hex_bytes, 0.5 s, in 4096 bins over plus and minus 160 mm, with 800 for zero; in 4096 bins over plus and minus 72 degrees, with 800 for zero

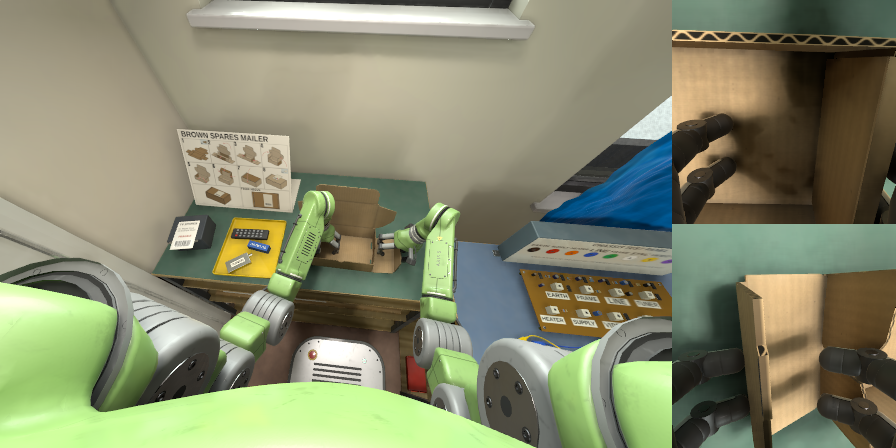R 189 736 351, -39 92 5, -91 -39 12, 47, tips 18 -32 131, 18 31 130, -18 31 130, -18 -32 131. L -51 750 385, -1 100 0, -99 -1 12, 75, tips 18 46 147, 18 -45 146, -18 -45 146, -18 46 147. Base. Head 6 57. Camera 768, 0 84 54, 100 0 0

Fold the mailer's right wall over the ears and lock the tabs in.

805B496FD7947B57E0A688008107FF8008008008008008008008197F18057FF7FC8008008005FC8007FA7F38008008008008008008008008008007FD7FF800800
